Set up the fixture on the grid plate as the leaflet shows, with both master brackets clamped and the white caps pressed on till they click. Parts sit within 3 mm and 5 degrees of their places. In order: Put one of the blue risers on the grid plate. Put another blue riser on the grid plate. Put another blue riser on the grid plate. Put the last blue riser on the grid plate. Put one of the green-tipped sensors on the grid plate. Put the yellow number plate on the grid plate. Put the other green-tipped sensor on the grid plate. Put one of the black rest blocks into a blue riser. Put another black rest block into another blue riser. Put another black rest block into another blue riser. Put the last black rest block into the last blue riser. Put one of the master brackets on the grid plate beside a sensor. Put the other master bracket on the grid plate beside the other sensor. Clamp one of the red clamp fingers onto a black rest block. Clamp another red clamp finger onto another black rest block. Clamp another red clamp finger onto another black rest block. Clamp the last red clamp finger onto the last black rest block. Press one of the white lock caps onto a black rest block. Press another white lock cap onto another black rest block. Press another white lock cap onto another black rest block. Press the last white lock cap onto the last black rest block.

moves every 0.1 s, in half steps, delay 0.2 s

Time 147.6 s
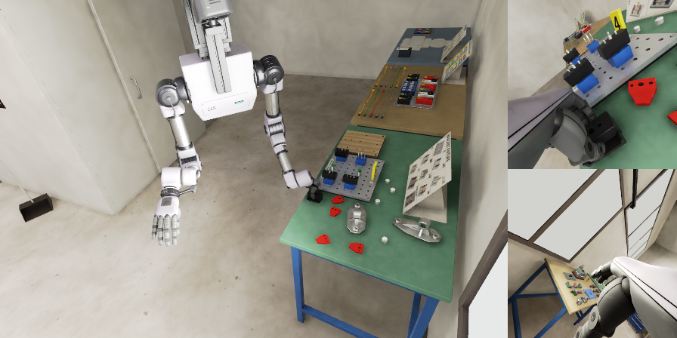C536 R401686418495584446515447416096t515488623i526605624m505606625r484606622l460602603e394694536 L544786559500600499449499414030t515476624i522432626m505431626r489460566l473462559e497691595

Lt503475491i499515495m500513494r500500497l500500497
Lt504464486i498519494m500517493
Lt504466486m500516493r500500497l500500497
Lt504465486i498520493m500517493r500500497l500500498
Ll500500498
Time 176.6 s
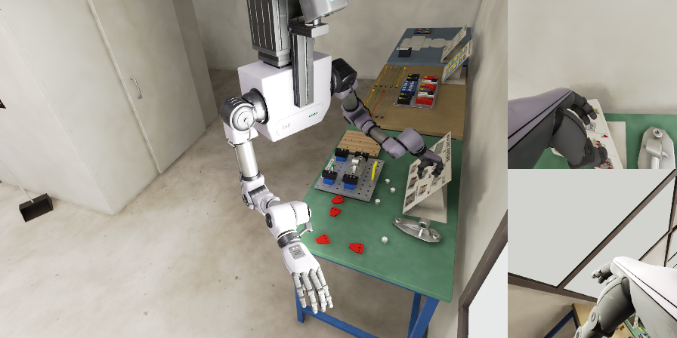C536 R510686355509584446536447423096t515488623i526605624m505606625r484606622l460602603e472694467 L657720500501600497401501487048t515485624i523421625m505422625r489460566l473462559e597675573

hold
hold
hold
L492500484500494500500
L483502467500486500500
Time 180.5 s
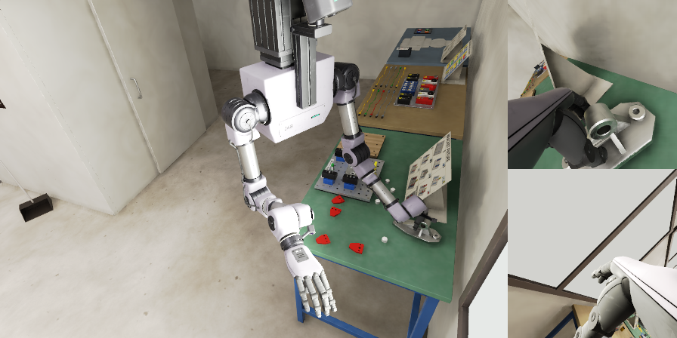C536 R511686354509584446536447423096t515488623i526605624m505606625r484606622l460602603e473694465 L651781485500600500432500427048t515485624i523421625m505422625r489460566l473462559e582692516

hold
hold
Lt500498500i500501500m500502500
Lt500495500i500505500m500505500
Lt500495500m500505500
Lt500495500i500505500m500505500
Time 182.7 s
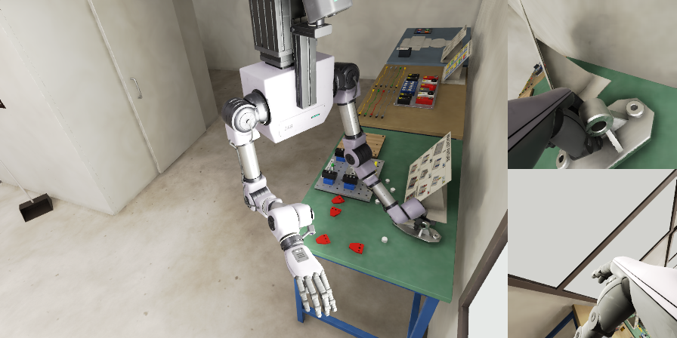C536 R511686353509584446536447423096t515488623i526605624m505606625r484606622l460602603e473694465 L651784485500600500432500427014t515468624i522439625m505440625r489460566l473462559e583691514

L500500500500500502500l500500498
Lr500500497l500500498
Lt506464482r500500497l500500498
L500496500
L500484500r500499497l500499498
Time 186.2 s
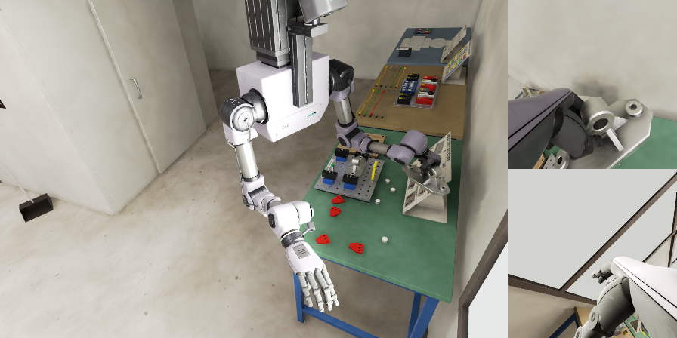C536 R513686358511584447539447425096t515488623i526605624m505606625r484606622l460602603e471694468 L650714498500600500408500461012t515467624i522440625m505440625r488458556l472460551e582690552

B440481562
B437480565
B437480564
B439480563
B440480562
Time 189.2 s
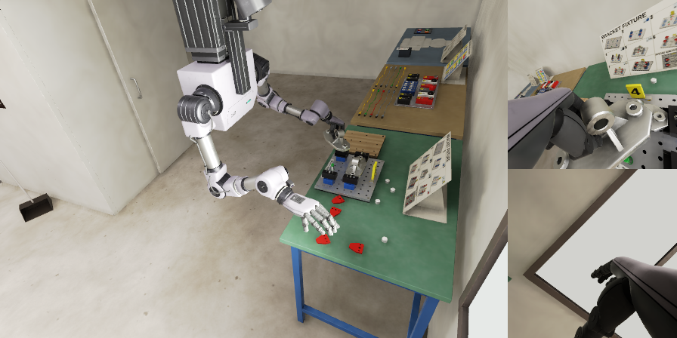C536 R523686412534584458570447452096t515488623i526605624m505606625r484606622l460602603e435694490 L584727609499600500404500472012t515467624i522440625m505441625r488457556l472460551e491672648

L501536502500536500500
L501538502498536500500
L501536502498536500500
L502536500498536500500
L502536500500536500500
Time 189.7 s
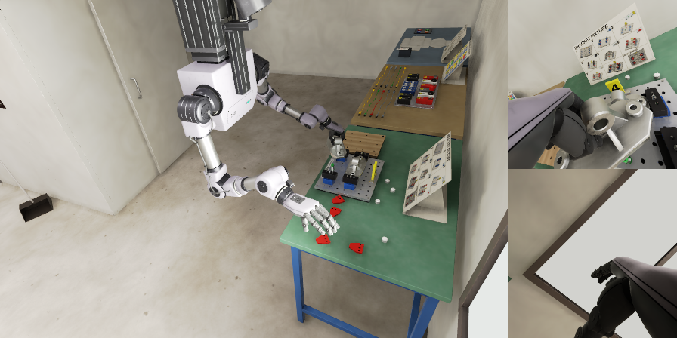C536 R523686412534584458570447452096t515488623i526605624m505606625r484606622l460602603e435694490 L584738610499600500400499506012t515467624i522440625m505441625r488457556l472460551e490669651

L501534502500536500500
L502528500498530500500
L504522501499524498500
L502520500500522498500
L502518500500522500500
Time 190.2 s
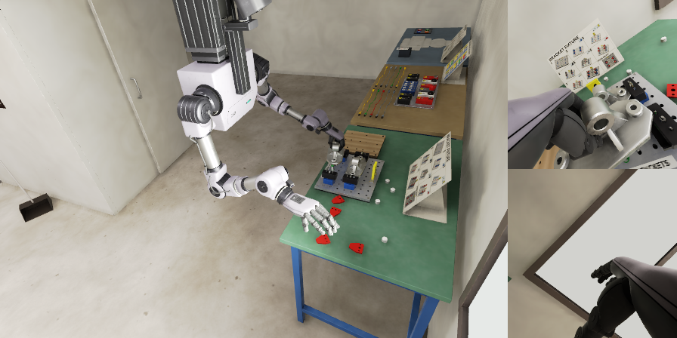C536 R523686412534584458570447452096t515488623i526605624m505606625r484606622l460602603e435694490 L584749610499600500407499537012t515467624i522440625m505441625r488457556l472460551e492671649

L502506500
L504498501
hold
L502494500500500500500
L502494500500502500500
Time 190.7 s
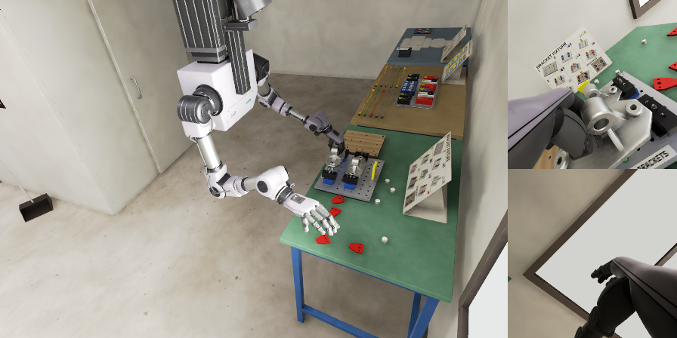C536 R524686412534584458570447452096t515488623i526605624m505606625r484606622l460602603e435694490 L584754610500600500413500550012t515467624i522440625m505441625r488457556l472460551e493672647

L502506500505506497500
L504518501510510494500
L504524501
L502522500503502497500
L502514500
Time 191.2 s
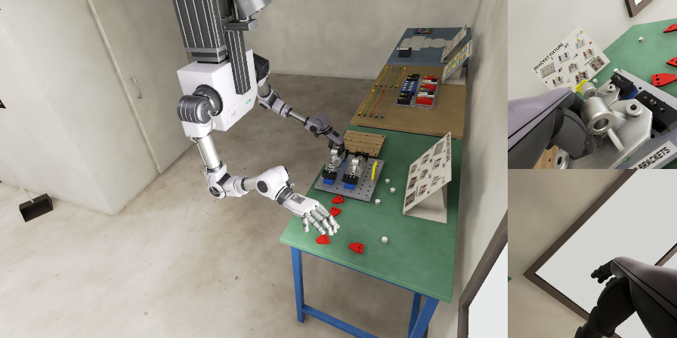C536 R523686412534584458570447452096t515488623i526605624m505606625r484606622l460602603e435694490 L584757611502600503415500553012t515467624i522440625m505441625r488457556l472460551e493674645

L500508498500500500500
L501504496
L497502495
L499502496
L502502499498500501500
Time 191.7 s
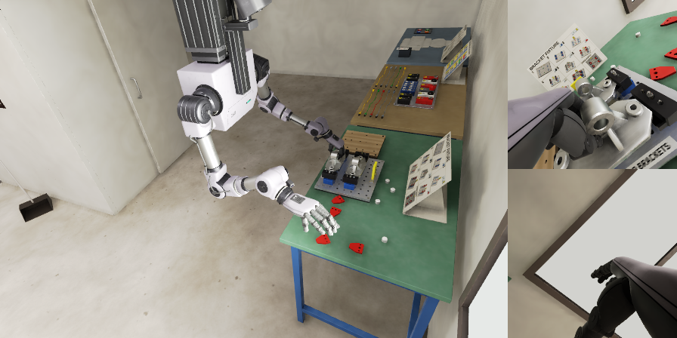C536 R524686412534584458570447452096t515488623i526605624m505606625r484606622l460602603e435694490 L584762610503600504416500554012t515467624i522440625m505441625r488457556l472460551e493677641

L504504501493500502500
L503504505493500504500
L501502504495500505500
L502496500498500501500
hold
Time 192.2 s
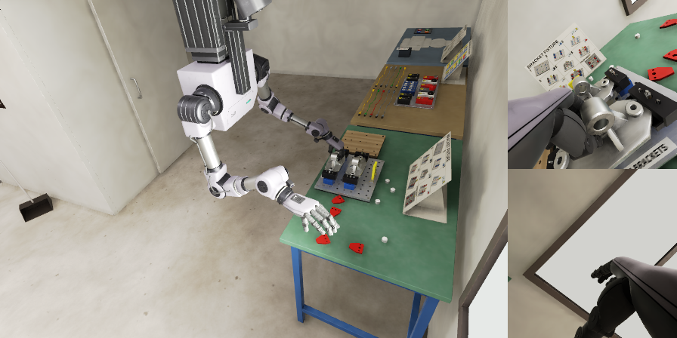C536 R524686412534584458570447452096t515488623i526605624m505606625r484606622l460602603e435694490 L584764610501600501416500554012t515467624i522440625m505441625r488457556l472460551e494678640

hold
hold
hold
L502494500
L504494499
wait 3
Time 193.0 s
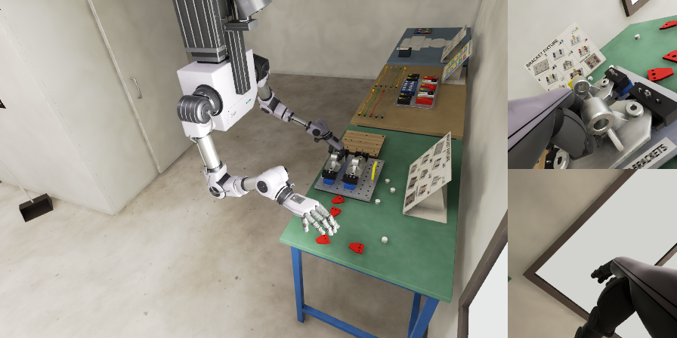C536 R523686412534584458570447452096t515488623i526605624m505606625r484606622l460602603e435694490 L584765610500600500416500554012t515467624i522440625m505441625r488457556l472460551e495678640

L503500503495500503500
L505506505491498504500
L507508506490498506500
L505506505493500504500
L503500503
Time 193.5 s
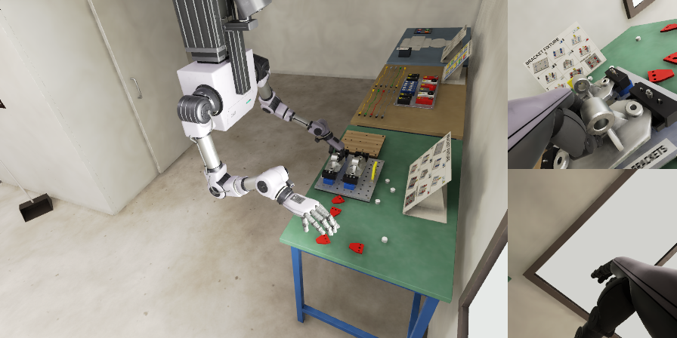C536 R523686412534584458570447452096t515488623i526605624m505606625r484606622l460602603e435694490 L585767610498600496415501553012t515467624i522440625m505441625r488457556l472460551e496678640

hold
hold
L500504500t502480493i499511496m500509496
Lt500501500i500501500m500501500
Li500499500m500499500
Li500499500
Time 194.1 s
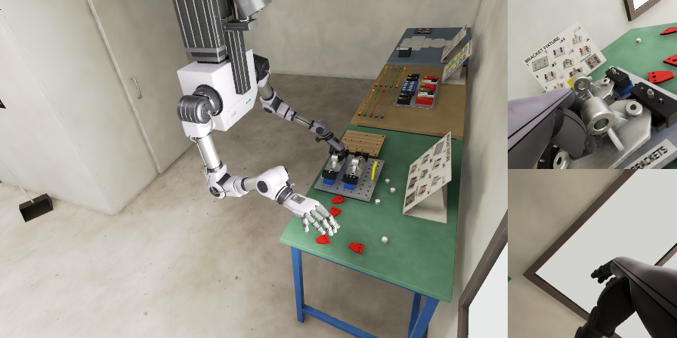C536 R524686412534584458570447452096t515488623i526605624m505606625r484606622l460602603e435694490 L585767610497600494416501554012t515467624i522440625m505441625r488457556l472460551e498678639

Lt500499500i500499500m500499500
Lt500500499i500499500m500499500
Lt500504500i500495500m500495500
Lt500508500i501491500m500489500r500502504l500501504
Lt500510500i501489500m500488500r500503507
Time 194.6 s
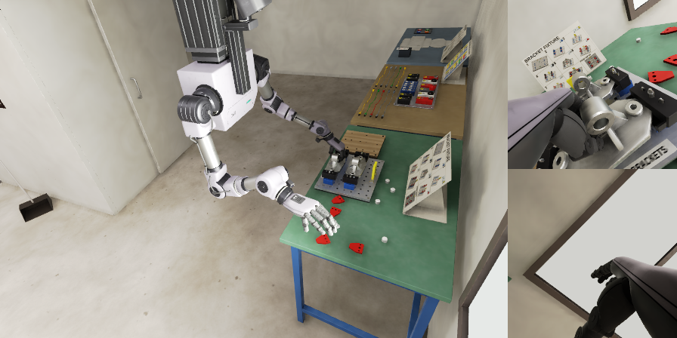C536 R524686412534584458570447452096t515488623i526605624m505606625r484606622l460602603e435694490 L585768610497600494416501554017t515470624i522438625m505438626r488457556l472460551e498678639

Lt500510500i501488500m500489500r500503507l500501504
Lt500508500i501491500m500492500r500501505l500501504
Li500496500m500496500r500500503l500501504
Ll500501503
Lr500500501l500501502
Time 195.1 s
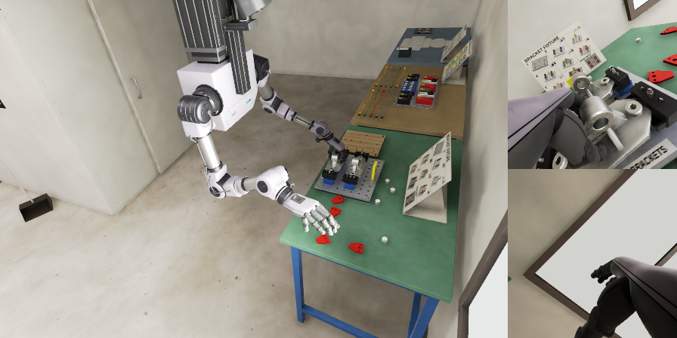C536 R524686412534584458570447452096t515488623i526605624m505606625r484606622l460602603e435694490 L585768610497600494416501554046t515483624i523422625m505422626r489460564l473461557e498678639

Lr500500501
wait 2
L501476502
L501454502
L501444502
L499444498
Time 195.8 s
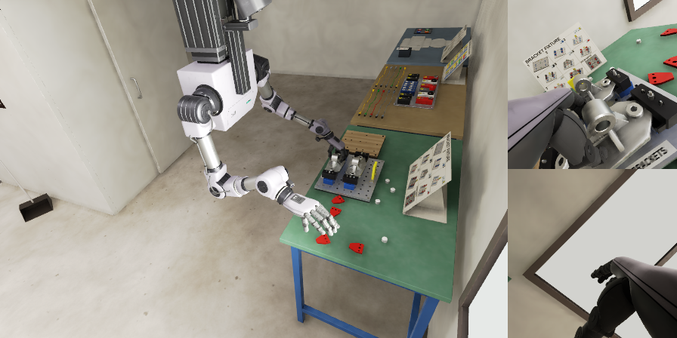C536 R524686412534584458570447452096t515488623i526605624m505606625r484606622l460602603e435694490 L585764610497600494416501554048t515485624i523422625m505422626r489460566l473462559e498677640

L500442500
L500448500
L500468500
hold
hold
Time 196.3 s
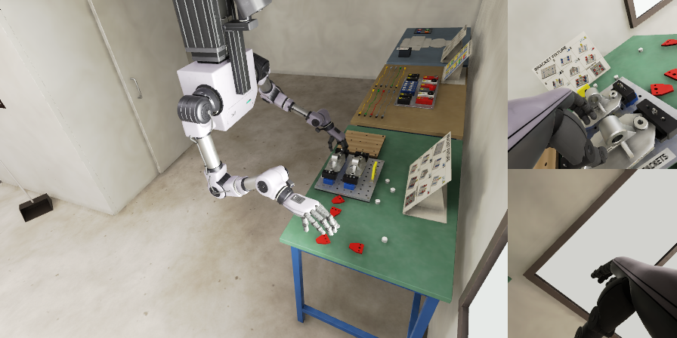C536 R524686412535584458570447452096t515488623i526605624m505606625r484606622l460602603e435694490 L585750611497600494416501554048t515485624i523422625m505422626r489460566l473462559e497668651

hold
hold
Lt499503501i500496501m500504498
Lt499511501i501487502m500520487
Lt500520500i502482501m500529472
Lt501522498i502481499m500526459
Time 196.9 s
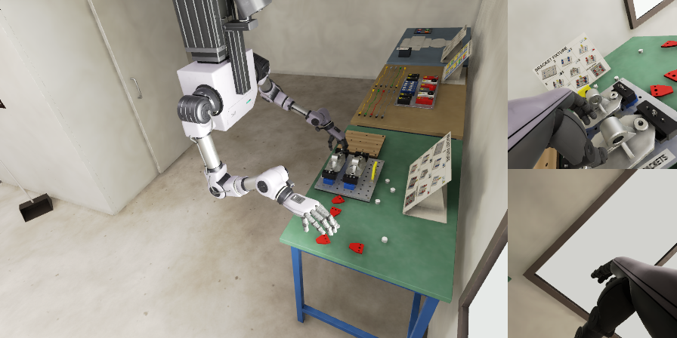C536 R524686412534584458570447452096t515488623i526605624m505606625r484606622l460602603e435694490 L585750611497600494416501554050t515487625i524419626m505425624r489460566l473462559e497667652

Lt500517498i501486498m500515467
Lm500505483
Lm500502493
Lt500501500m500500495
hold
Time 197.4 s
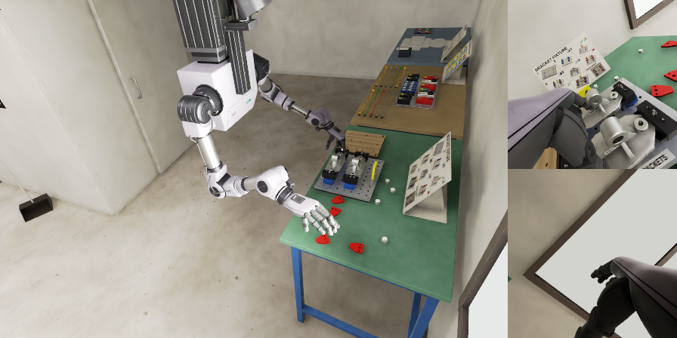C536 R524686412534584458570447452096t515488623i526605624m505606625r484606622l460602603e435694490 L585750611497600494416501554070t515512623i526397625m505457579r489460566l473462559e498667652

hold
hold
L498488485500502500500t500498501i500502501
L496478468500506500500t500495501i499505500
L492478449502510499500t500492501i499508500
L490486432502512499500t500490501i499509500
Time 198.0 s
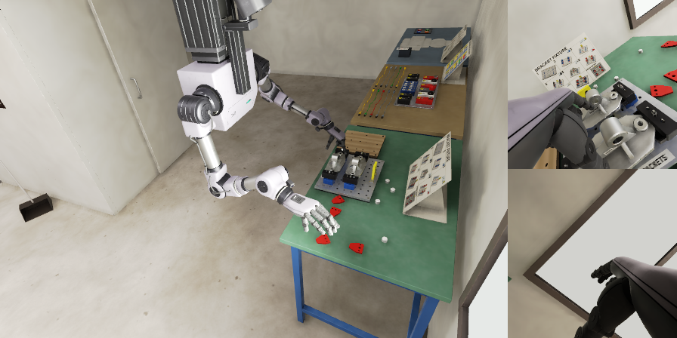C536 R524686412534584458570447452096t515488623i526605624m505606625r484606622l460602603e435694490 L585749610497600494416501554070t515512623i526397625m505457574r489460566l473462559e497667652

L486490414500514500500t500489500i499510497
L487492404500516500500t500489496i499510493
L486496400502518499500t501490491i500504496
L484500397502518499500t500496494i500503494
L484510399502518500500t500496498i500503499
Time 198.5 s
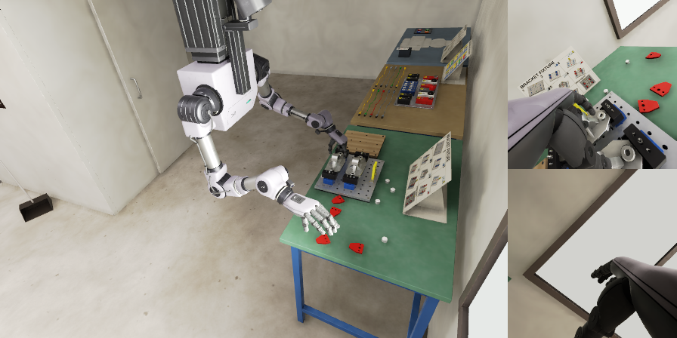C536 R524686412534584458570447452096t515488623i526605624m505606625r484606622l460602603e435694490 L582745591497600495423501563046t515496624i524414623m505457574r489460566l473462559e494676643

L485520404502518500500t500490501i499512496m500500498r500500498l500500499
L486536408502518499500t500498500i500501500m500499500r500500499l500500501
L488552417500516498500t500494498i500505499m500500498r500500499l500500499
L490570434500516498500t500490497i499508498m500500497r500500497l500500497
L491584444500518498500l500500497
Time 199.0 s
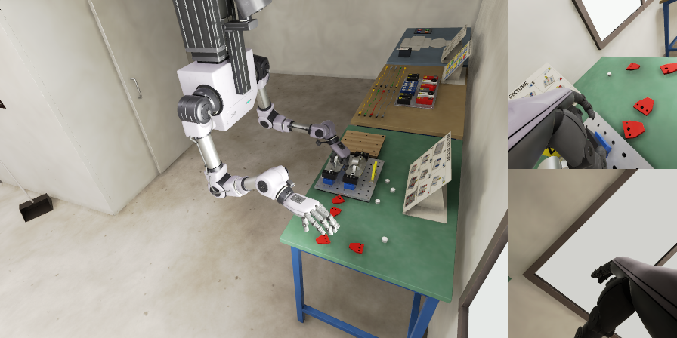C536 R524686412534584458570447452096t515488623i526605624m505606625r484606622l460602603e435694490 L578749564498600498434500575030t516485618i523423617m505457573r489460565l473462559e491690616

L493588461502516499500t500508499i501492500m500500502r500500502l500500502
L495592472502516499500l500500503
L498582485500514498500
L499568494500512498500
L499554498500508498500i500499500
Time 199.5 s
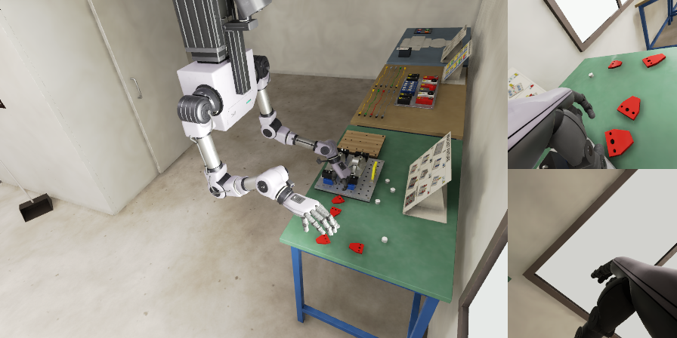C536 R524686412534584458570447452096t515488623i526605624m505606625r484606622l460602603e435694490 L576771551498600500447499585032t515486616i524421617m505457573r489460565l473462559e495693597

L499544498500506498500
L500526500500504498500
hold
hold
hold
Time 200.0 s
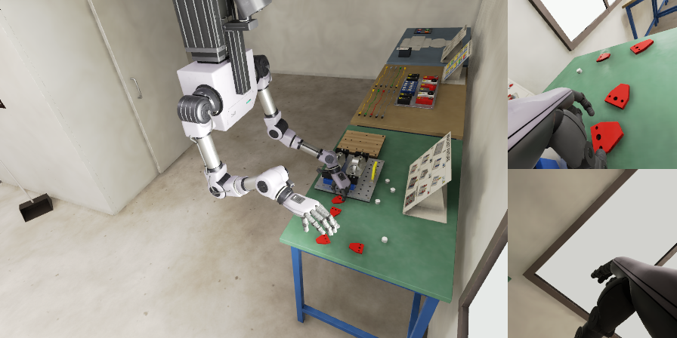C536 R524686412534584458570447452096t515488623i526605624m505606625r484606622l460602603e435694490 L576785550500600500453500588038t515490616i524417617m505456574r489460566l473462560e502692592

L498520500
L498538500500502500500
L499540498
L502528500
L500518500
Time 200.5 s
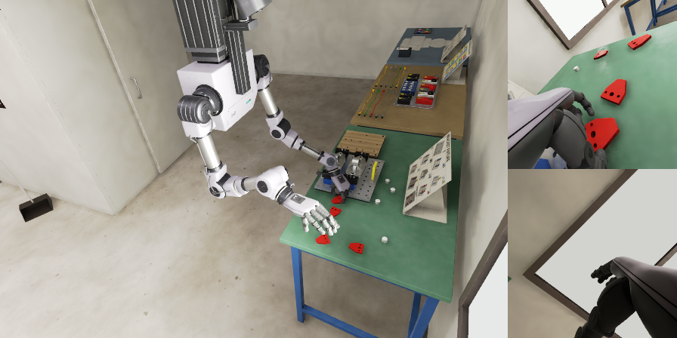C536 R524686412534584458570447452096t515488623i526605624m505606625r484606622l460602603e435694490 L575790550500600500454500589038t515490616i524417617m505456574r489460566l473462560e505692590

hold
Lt498500501i500499501
hold
Lt498497498i500501498
Lt499493493i500505493
Lt498490494i499508494
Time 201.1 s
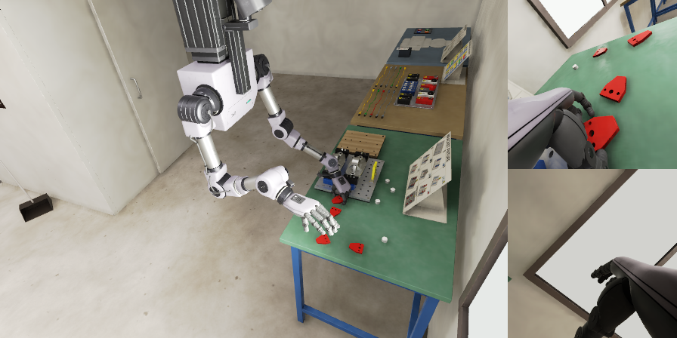C536 R524686412534584458570447452096t515488623i526605624m505606625r484606622l460602603e434694490 L576792550500600500454500589039t517491615i524418616m505456574r489460566l473462560e508691588

Lt499495496i500505497
Lt500497501i500504500
Lt501489500i499512498m500500497r500500498l500500498
Lt502480497i498520494r500500497
Lt502477495i498522492m500500497r500500497l500500497
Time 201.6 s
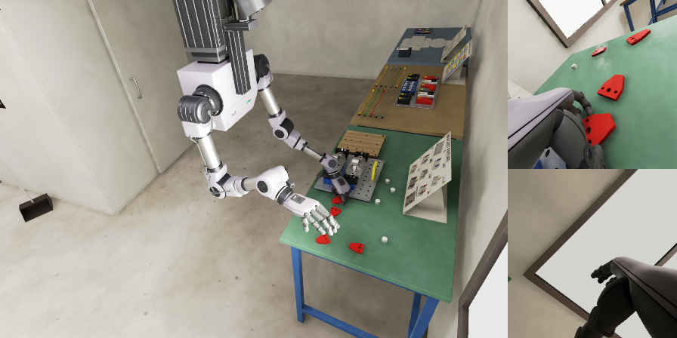C536 R524686412534584458570447452096t515488623i526605624m505606625r484606622l460602603e435694490 L576793550500600500454500589030t515485610i524422611m505456574r489460566l473462560e509691588

Lt502477494i498521491m500500497r500500497
Lm500500497r500500497l500500498
Lt503478494m500500497r500500497l500500498
Lm500500497r500500497l500500498
hold
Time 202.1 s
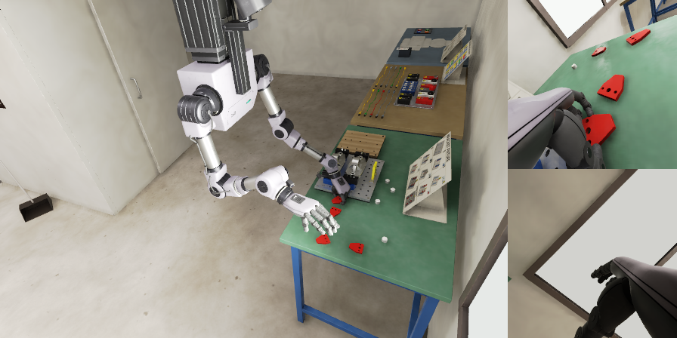C536 R524686412534584458570447452096t515488623i526605624m505606625r484606622l460602603e435694490 L575793550500600500454500589028t514483610i524424611m505456569r489460561l473462556e508691588

L501496502m500500497r500499497l500499498
L501478502500498500500
L501458502500496500500
L501438504500492500500t504478494m500499498r500499499l500499498
L502426507500488500500
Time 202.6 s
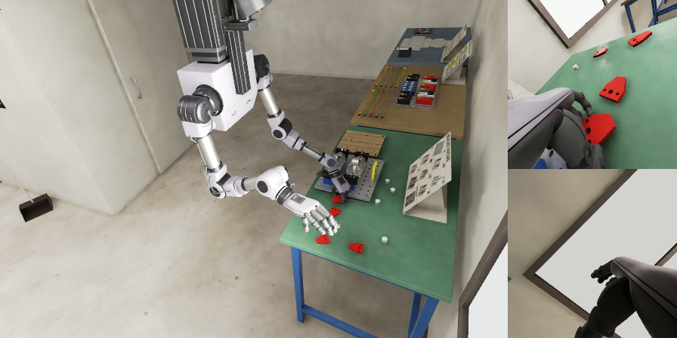C536 R524686412534584458570447452096t515488623i526605624m505606625r484606622l460602603e435694490 L576790550500600500453500588028t514483610i524424611m505456564r488459557l473461553e507691589

L502412515500486500500
L506406524500484502500
L510406535500482502500
L515410547500482500500
L518422562500484500500
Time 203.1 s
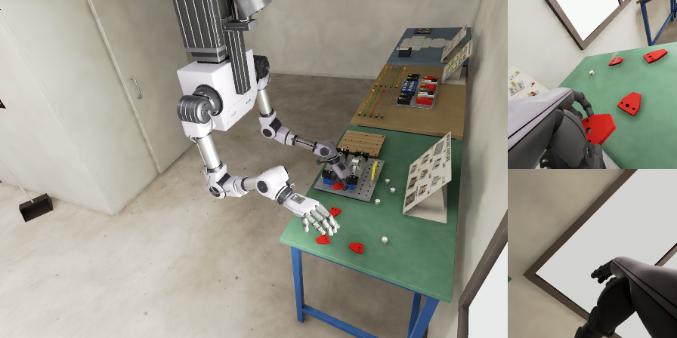C536 R524686412535584458570447452096t515488623i526605624m505606625r484606622l460602603e435694490 L577768554500600500443500582029t515483610i524424611m505455563r488458556l472461551e493693599

L521432573500484500500
L523446582500482502500
L525458591500482502500
L527470597500484500500
L529480600500484500500
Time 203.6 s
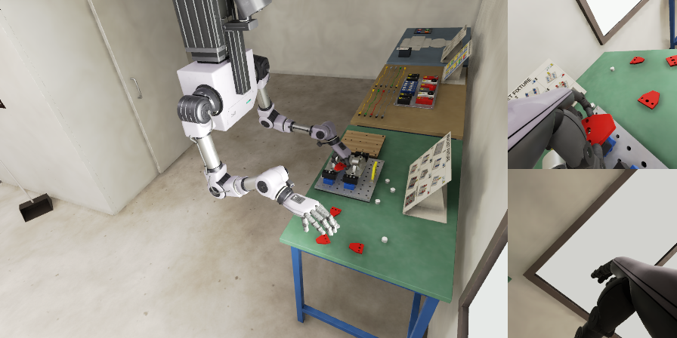C536 R524686412535584458570447452096t515488623i526605624m505606625r484606622l460602603e435694490 L582749573500600500430499572029t515483610i524424611m505455563r488458556l472461551e492689619

L529490600500482500500
L527498599500482500500
L527504599500484500500
L526506601500484500500
L528510602500482498500
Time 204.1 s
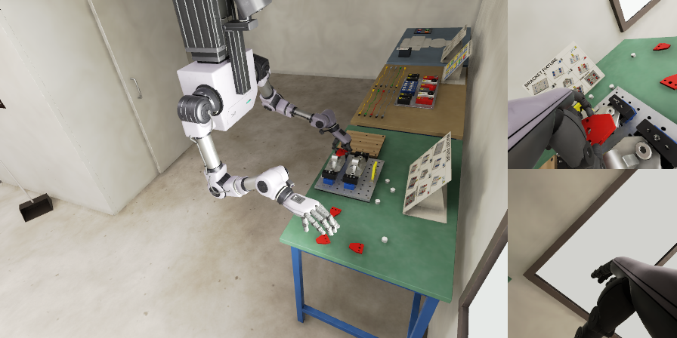C536 R524686412535584458570447452096t515488623i526605624m505606625r484606622l460602603e434694490 L589746599499600500420499560029t515483610i524424611m505455563r488458556l472461551e498676642

L527516599500482498500
L526526595500482500500
L525534591500484500500
L520542569500486500500t505478494r500499500l500499500
L514546551502488499500
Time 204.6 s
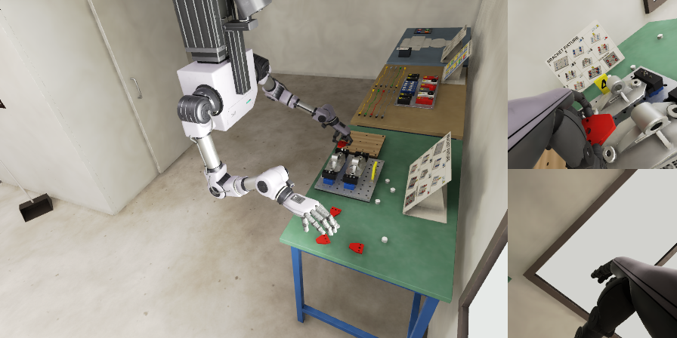C536 R524686412535584458570447452096t515488623i526605624m505606625r484606622l460602603e435694490 L596751626499600499411500546029t515483610i524424611m505455563r488458556l472461551e504665652

L509548531502490499500
L505540514502492500500
L501524504
hold
hold
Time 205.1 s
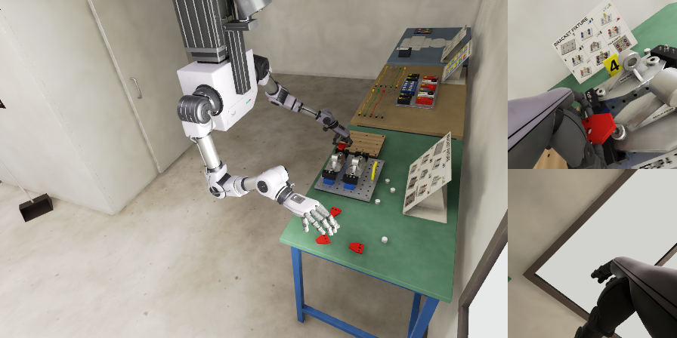C536 R524686412534584458570447452096t515488623i526605624m505606625r484606622l460602603e435694490 L599762635499600500407500538029t516484610i524424611m505455563r488457556l472460551e508670645

hold
hold
hold
L500512500500498498500
L500522502501498496500
L500526502501498496500
